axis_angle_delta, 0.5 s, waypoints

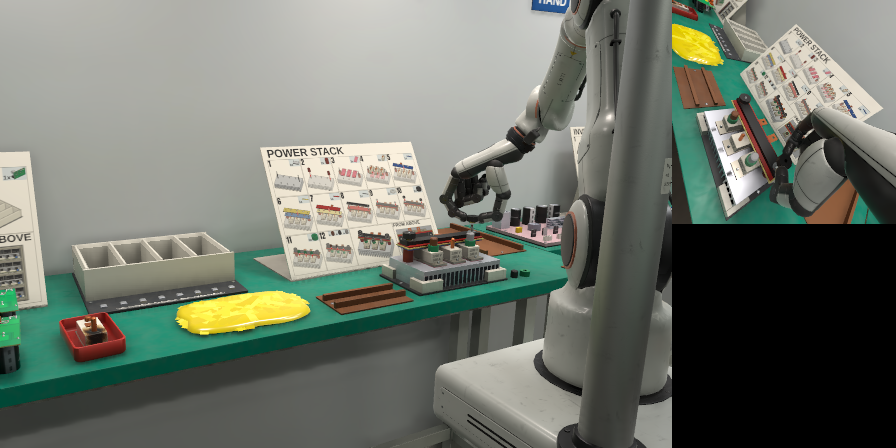R 575 -230 111, 1 2 -100, 82 57 2, 10, tips 24 44 154, 25 87 156, 9 64 89, -15 61 80, -31 59 73. Base. Camera -399 670 398, 85 -48 -22, -49 -87 2

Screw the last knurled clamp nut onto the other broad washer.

position: 0.1 -0.1 -1.0; rotation: -0.96 0.29 0.03 0.4; gripper: 0.0; thumb: 0.1 0.6 -0.2; index: 0.1 -0.6 -0.2; middle: 0.0 -0.1 0.1; ring: 0.0 0.1 0.0; little: 0.1 0.0 0.1
base: 0.0 0.0 0.0
